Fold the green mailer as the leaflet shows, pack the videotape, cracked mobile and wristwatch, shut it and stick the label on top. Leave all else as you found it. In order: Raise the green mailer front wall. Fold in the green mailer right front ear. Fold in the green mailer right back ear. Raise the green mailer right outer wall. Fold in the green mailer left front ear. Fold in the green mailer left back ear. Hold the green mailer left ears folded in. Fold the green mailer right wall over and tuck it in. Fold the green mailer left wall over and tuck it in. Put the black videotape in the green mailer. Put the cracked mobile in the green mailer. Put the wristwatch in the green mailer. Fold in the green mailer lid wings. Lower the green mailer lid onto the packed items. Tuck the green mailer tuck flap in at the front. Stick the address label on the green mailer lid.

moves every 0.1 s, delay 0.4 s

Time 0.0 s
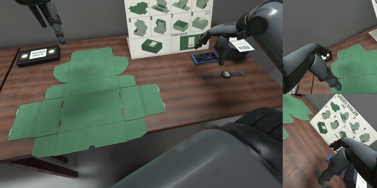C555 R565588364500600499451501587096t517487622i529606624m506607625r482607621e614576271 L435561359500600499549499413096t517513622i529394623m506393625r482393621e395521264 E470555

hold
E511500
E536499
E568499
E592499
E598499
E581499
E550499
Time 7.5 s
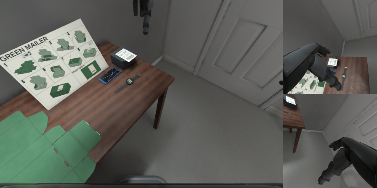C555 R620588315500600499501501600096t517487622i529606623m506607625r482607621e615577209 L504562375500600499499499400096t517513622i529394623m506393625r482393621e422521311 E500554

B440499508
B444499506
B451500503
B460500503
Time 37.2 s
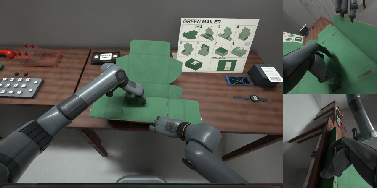C554 R522646314497590544404485525048t517502624i528590625m506544575r487540567e601603221 L494655355502600500400502507046t519497624i527414625m506456573r487459565e418603289 E500554

R514501503490497512500e521463527
R514500504491497511500e510480515
R514498506491497513500e499502502
R513494511491496514500
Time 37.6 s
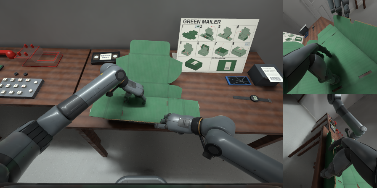C554 R526645313477592532407469522048t517502624i528590625m506544575r487540567e617586231 L494655355502600500400502507046t519497624i527414625m506456573r487459565e418603289 E500554

R509488523493497510500
R503484535
R490485538
R478488534
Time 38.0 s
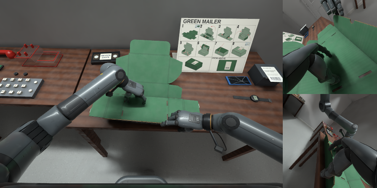C554 R533644314458589518414454523048t517502624i528590625m506544575r487540567e622577238 L494655355502600500400502507046t519497624i527414625m506456573r487459565e418603288 E500554

R467495525498501499500t499502500
R461502516495502498500e492505534
R459508506491504496500t499503500
R462513497489506495500t499504500
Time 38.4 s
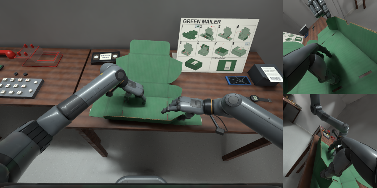C554 R532637328452587513416450523051t518500624i528590625m506544575r487540567e620583245 L494655355502600500400502507046t519498624i527414625m506456573r487459565e418603288 E500554

R470514490489506495500
R483510490492505497500
R499499499499501500500
R513490508506497503500t501501500
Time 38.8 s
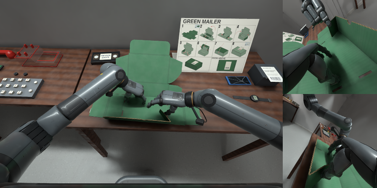C554 R516639332457590506415457531050t516501623i528590625m506544575r487540567e616585259 L494655355502600500400502507046t519497624i527414625m506456573r487459565e418603288 E500554

R528487511511494505500
R538489512514494506500t501500500
R542494516515496506500t501499500
R540501520514499505500t500498500
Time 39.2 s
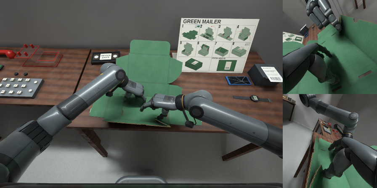C554 R511641329460592501415463538047t516503623i528590625m506544575r487540567e615587263 L494655355502600500400502507046t519497624i527414625m506456573r487459565e418603289 E500554

R533504520512500503500
R523505516509501502500t500499500
R512504510
hold
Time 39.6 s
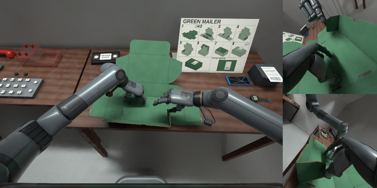C554 R527636335452586518417449522047t517504623i528590625m506544575r487540567e619583256 L494655355502600500400502507046t519497624i527414625m506456573r487459565e418603289 E500554

R500501503
hold
R501502505500500500500
R505505513502500500500
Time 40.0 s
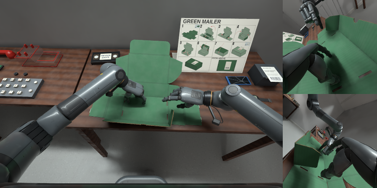C554 R535637340449582528419444517048t517502623i528590625m506544575r487540567e617588250 L494655355502600500400502507046t519497624i527414625m506456573r487459565e418603288 E500554

R511507522503501501500
R517511530504502501500
R520513536506502501500
R523514541507502501500e484515521
R523515543507502502500e483512526
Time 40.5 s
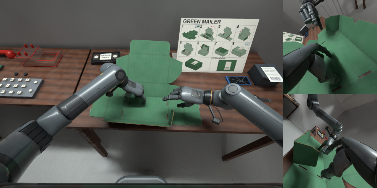C554 R536637342449581529419444516048t517502623i528590625m506544575r487540567e616589251 L494655355502600500400502507046t519497624i527414625m506456573r487459565e418603289 E500554

R519514542506502502500e481511528
R510511537505502501500e481509526
R492503521e489504514
R478494504501501499500e499501499
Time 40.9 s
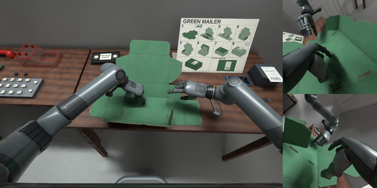C554 R545642357449578537420441513048t517502623i528590625m506544575r487540567e610596257 L494655355502600500400502507046t519497624i527414625m506456573r487459565e418603288 E500554

R475484489e509497487
R477479481e514493481
R471479481e512493485 L498511501
R465483486t502504501e507495493
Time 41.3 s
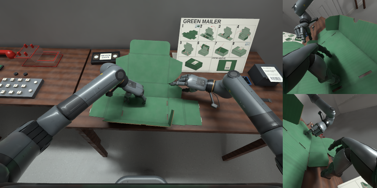C554 R548645371448573543422439510048t517502623i528590625m506544575r487540567e602599267 L494655355502600500400502507046t520497624i527414625m506456573r487459565e418603288 E500554

R460490495t502504501e501498504
R460499503e494502513
R463508512e486507519
R468514518t501503500e480510521
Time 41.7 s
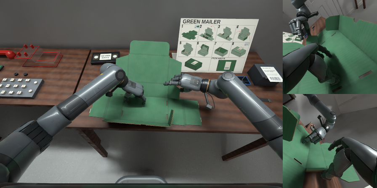C554 R537637364449574544421439510051t516500623i528590625m506544575r487540567e607597262 L493655355502600500400502507046t519498624i527414625m506456573r487459565e418603289 E500554

R477516519e480510518
R488514514e485507511
R500504502t500501500e499501500
R510492492e512495490
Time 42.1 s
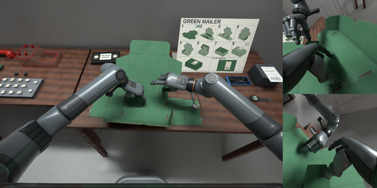C554 R521635364449574544421439510049t517502624i528590625m506544575r487540567e605598267 L494655355502600500400502507046t519498624i527414625m506456573r487459565e418603288 E500554

R522487486t500499500e519491482
R531486484499500499500t499499500e522487479
R537487486496499496500t499498500e525480483
R539490488493498493500t500501498i500497496e526472491
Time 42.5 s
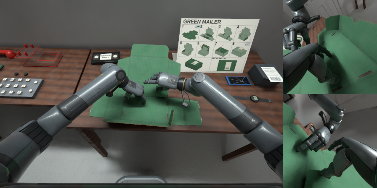C554 R515639368449574544421439510046t518504624i528590625m506544575r487540567e600600271 L494655355502600500400502507046t519498624i527414625m506456573r487459565e418603288 E500554

R538494488491496490500t500506492i499491488
R537499484490494489500t500511485i499488485
R534508478491491491500t500510486i499490489
R532516473491489493500t500509491i500497495
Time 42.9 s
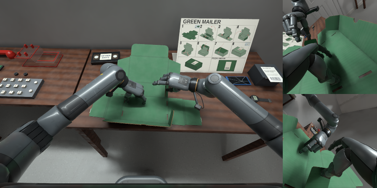C554 R527633361451576543420441511047t517503624i528590625m506544575r487540567e609594264 L494655355502600500400502507046t519498624i527414625m506456573r487459565e418603288 E500554

R530520471492489494500t500503497i500497499
R530520470492488495500t500504500i500496500
R530521469492488495500t500504500i499495499m500500499r500500499e506491493
R529521470493488495500t500501500i500498500m500500499r500499500e505491495
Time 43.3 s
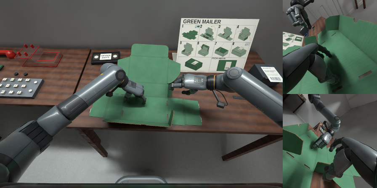C554 R544633352460587528411455511029t517514610i527577610m506544575r487540567e618583260 L494655355502600500400502507046t519498624i527414625m506456573r487459565e418603288 E500554

R528520472493488495500t500503499i500496499r500500499e504492496
R526519474493489496500t500508498i499492497m500500497r500500497
R521516478494491497500t500499500i500501500m500500501r500500501
R515512484495494497500t500497501
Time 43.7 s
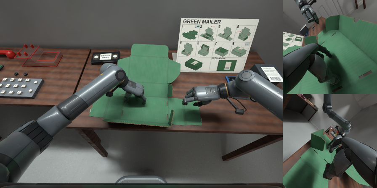C554 R557640338463592512407463500022t517520608i526572609m506544575r487540566e620579256 L494655355502600500400502507046t519498624i527414625m506456573r487459565e418603288 E500554

R508507493497497498500m500500502r500500502
Ri500502501
hold
R500501502
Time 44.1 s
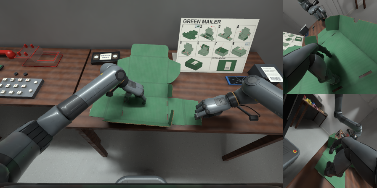C554 R568648325468595498406468488014t517525606i526567607m506544573r487540565e622577254 L494655355502600500400502507046t519498624i527414625m506456573r487459565e418603288 E500554

L497509501
L497501500
L497491497
L498478490502499499500
L498468481504498499500t500501500i500498500m500500502r500501502
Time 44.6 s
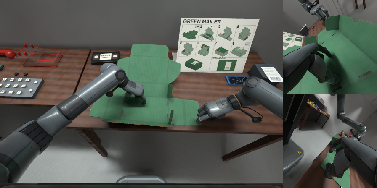C554 R570649322470595495406469486021t517521608i526572609m506544575r487540567e622576254 L494655355502600500400502507046t519498624i527414625m506456573r487459565e418603288 E500554

L496467470507498499500
L494470462509498499500
L493475457510498498500
L493482453511498498500
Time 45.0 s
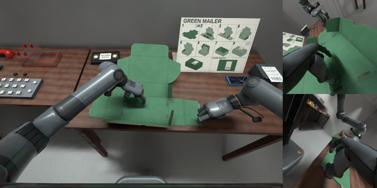C555 R570649321469595494406469486021t517521608i526572609m506544575r487540567e622576252 L493650352502600501400502506047t517497624i527411625m506456573r487459565e415602285 E500554

L493495450513498499500
L493506449513497499500e482503437
L494515454512497499500e488501436
L495520466510498499500e493498446
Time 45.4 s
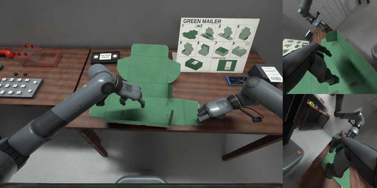C555 R570649322469595495406469486021t517521608i526572609m506544575r487540567e622576253 L491637337504599514400504503049t517498624i528410625m506456575r487460567e403603272 E500554

L498524487506499499500e500500471
R500503501 L500523505e504504496
R499510501 L501512513e504504508
R499517501 L501498512
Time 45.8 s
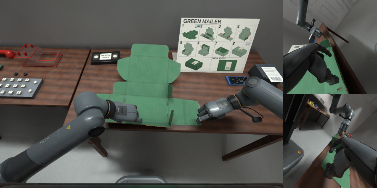C554 R570649322469595495406469486021t517521608i526572609m506544575r487540567e622576253 L487638317505594533400505500049t517498624i528410625m506456575r487460567e395604247 E500554

R499520500 L501488509
R499518500 L501485507
R499510500 L501484507
L500487507
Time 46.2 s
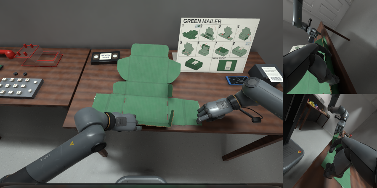C555 R570651322470595494406469486021t517521608i526572609m506544575r487540567e622577253 L487646316506592538400506499049t517498624i528410625m506456575r487460567e395605241 E500554

L500492504
hold
hold
R500501500
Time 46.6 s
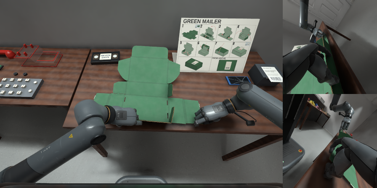C554 R570658322469595494406469486021t517521608i526572609m506544575r487540567e619581254 L487641319506593538400506499049t517498624i528410625m506456575r487460567e395605245 E500554

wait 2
L500500500
L500499499
hold
R500501500t499499500
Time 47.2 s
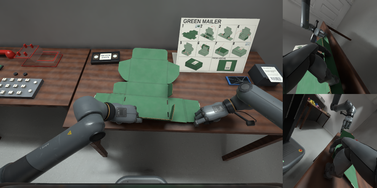C554 R570658322470595495406469486021t517521608i526572609m506544575r487540567e620581254 L488638321506593538400506499049t517498624i528410625m506456575r487460567e395605247 E500554

hold
R499501500
R493501501
R487501502
R484501502
R485501501 L499500499
R491501500t501500500 L498497491
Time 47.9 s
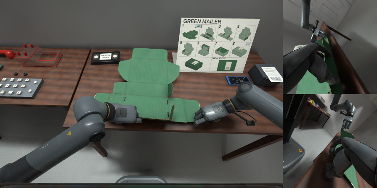C554 R570658322470595495406470486021t517520608i526572609m506544575r487540567e620581254 L488638320506593538400506499049t517498624i528410625m506456575r487460567e395605247 E500554

L498494485
Rt501501500 L499491489
L502488498500501500500e513511493
Rt501501499 L502487502499501500500e548536476
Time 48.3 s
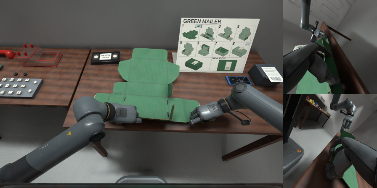C554 R565658323470595495406470486022t517519608i526572609m506544575r487540567e619583255 L488638320506593538400506499049t517498624i528410625m506456575r487460567e395604247 E500554

L500489502e572544466
L499489500498500501500e574534472
Rt500501500 L499488501e565521484
L500489506498500501500e552513499
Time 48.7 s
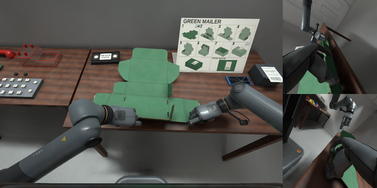C554 R563658323470595495406470486022t517520608i526572609m506544575r487540567e619583255 L487634316506592538400507500049t517498624i528410625m506456575r487460567e396605243 E500554

L503492524493501501500e524509537
L507496544488502502500e499502573
L507503555486503502500e492494580
L506512553487503502500
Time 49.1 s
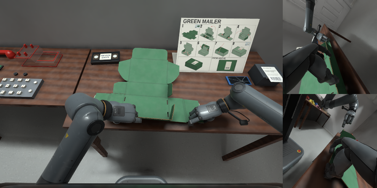C554 R563658323470595495406470486021t517520607i526572609m506544575r487540567e618583255 L487629317506593536400507500049t517498624i528410625m506456575r487460567e425620231 E500554

L506526543488502501500
Rt499500501 L506537534490502501500e502489534
L504542529492502501500e496488529
L502542525493501501500e500489525
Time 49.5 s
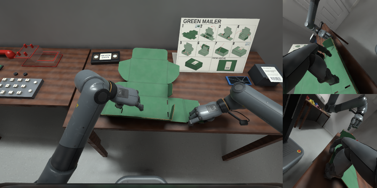C555 R563658322470595495406470486021t518521607i526572609m506544575r487540567e619583255 L489627332505597522400504503049t517498624i528410625m506456575r487460567e430621255 E500554

L501536517495501501500
R499499501 L502529508498501500500
R498492501500501499500 L502523502
R496483503500502498500 L501519500
